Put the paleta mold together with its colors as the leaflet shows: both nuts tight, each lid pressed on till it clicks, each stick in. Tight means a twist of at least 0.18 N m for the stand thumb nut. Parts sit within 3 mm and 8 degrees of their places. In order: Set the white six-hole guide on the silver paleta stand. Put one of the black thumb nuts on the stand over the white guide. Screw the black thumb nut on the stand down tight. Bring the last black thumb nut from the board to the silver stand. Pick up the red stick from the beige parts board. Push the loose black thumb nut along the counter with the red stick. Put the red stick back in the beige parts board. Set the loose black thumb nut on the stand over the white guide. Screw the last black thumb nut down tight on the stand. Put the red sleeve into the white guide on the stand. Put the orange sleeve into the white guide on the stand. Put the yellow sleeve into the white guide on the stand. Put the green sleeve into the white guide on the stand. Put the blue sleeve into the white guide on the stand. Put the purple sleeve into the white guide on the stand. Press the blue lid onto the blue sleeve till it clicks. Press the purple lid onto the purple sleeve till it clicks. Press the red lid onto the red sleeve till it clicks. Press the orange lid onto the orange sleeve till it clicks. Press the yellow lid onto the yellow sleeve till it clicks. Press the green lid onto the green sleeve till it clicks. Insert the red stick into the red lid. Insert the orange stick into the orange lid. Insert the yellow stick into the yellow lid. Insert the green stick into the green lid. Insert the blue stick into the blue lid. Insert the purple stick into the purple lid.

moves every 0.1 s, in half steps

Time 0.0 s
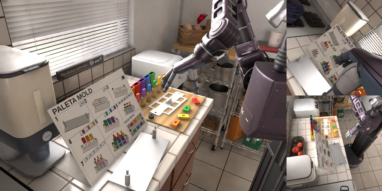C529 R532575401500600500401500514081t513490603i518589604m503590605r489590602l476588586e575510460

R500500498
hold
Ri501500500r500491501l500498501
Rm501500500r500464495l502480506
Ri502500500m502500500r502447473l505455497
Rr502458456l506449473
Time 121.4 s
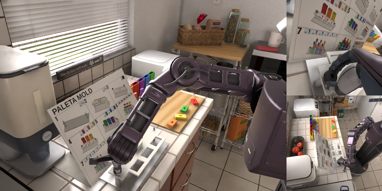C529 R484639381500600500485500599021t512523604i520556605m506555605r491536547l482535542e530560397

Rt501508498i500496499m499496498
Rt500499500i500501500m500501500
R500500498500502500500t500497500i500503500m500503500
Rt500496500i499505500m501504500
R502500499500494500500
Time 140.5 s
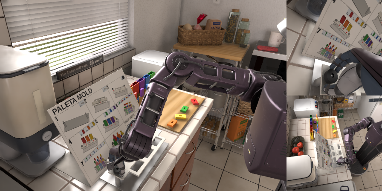C529 R484640381501600500438500579033t512516604i520562605m505562605r491535551l482534546e529561410

R502498500500392502500l501499503
R502498500500386502500t501501500
R503498497498384500500r500500502l501499502e525522607
R501498496500390500500t500505500i500495500m501495500l500500502e528536604
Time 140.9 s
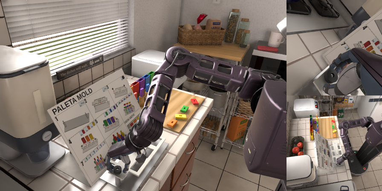C529 R485640381501600500401501511032t513517604i520561605m505561605r491534555l482532549e532563431

R500498500500430502500
R500498500500470502500i500495500m500495500
Rt500504500i500499500m500495500
Rt500499500m500495500
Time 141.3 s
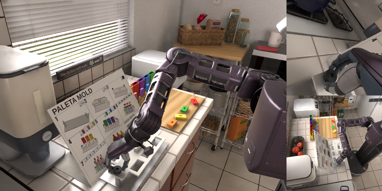C529 R484640381500600501401500489024t512521604i520558606m505556606r491534556l482533550e535566439

R503500497t501505499i499495499m500498499
Rt502517495i499490497m500493496r500500498l500500498
R503500497500498500500t503526490i498485495m499489494l501500498
R503500497500500500500t503523492i498487496m499489496r500500497
R501498494500514500500t504524491i498486496m499489496l501501498
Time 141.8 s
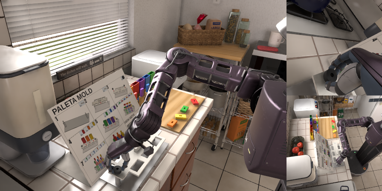C529 R484640381500600500401500488019t512524604i520556605m505555604r491534554l482533548e535566439

R500498494500528500500r500500498
R500498494500524500500t505526490i498485495m500488495r500500498l500500498
Rt507528489i497485495r500500498l500500498
Rt509528488m500488494r500500498
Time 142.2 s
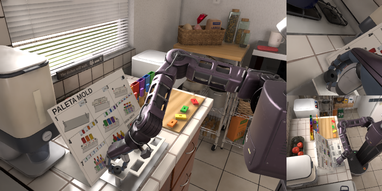C529 R484640381500600500400500502019t508523604i521555605m505554605r492534551l482533546e534567437

Rr500500498l500500498
Rr500501498l500501498
R501498496500510500500
R500498498500530500500
